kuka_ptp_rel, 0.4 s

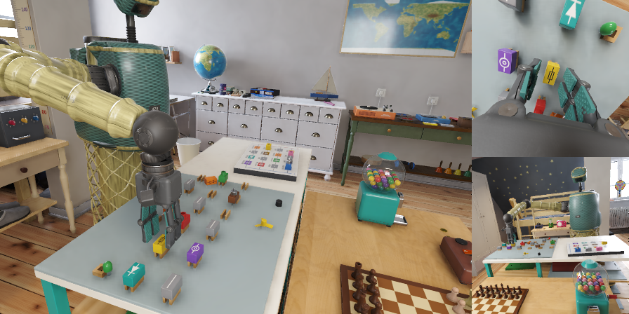R joints 110 50 56 79 -74 -74 -89, 860 -449 63, 1 0 -100, -93 -37 -1, 44. Torso joints 523. Base. Camera 1306 -755 441, -59 73 -34, 77 64 5

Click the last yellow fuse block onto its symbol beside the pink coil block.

PTP_REL {A1 -1.61, A2 0.19, A3 1.05, A4 -0.08, A5 -0.98, A6 0.43, A7 0.24}
SET_torso({t1 1.2})
